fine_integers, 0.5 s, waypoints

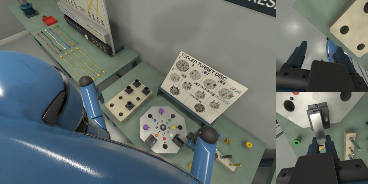R 338 -171 977, 0 0 -100, 97 -26 0, 20. L 314 487 956, 0 0 -100, 25 -97 0, 74. Base. Head 28 58. Camera 91 32 1742, 46 25 -85, 48 -88 0
33821,-17147,97696,-24929,-19113,42,1971,31414,48733,95596,-31119,-3975,-59,7436,0,0,0,4972,10163

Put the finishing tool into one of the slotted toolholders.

33675,-17414,94730,-25752,-19355,-2215,947,31413,48755,95583,-31122,-3975,-60,7436,13,6,1,4972,10163
